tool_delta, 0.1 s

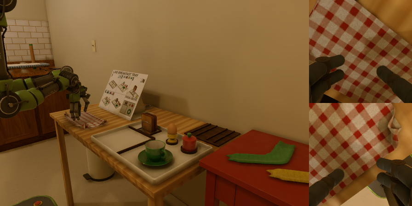R -446 382 1136, 1 100 0, 9 0 -100, 45, tips 0 -32 145, 12 30 146, -12 30 147. L -472 382 1270, 0 100 0, 94 0 -34, 45, tips 0 32 145, 12 -30 146, -12 -30 147. Base. Camera 1201, 0 27 96, 100 2 0

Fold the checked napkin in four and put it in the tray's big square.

R477469498500499480500t500499500i500500500m500500500 L510544499500500525501t500500500i500500500m500500500 B500500500
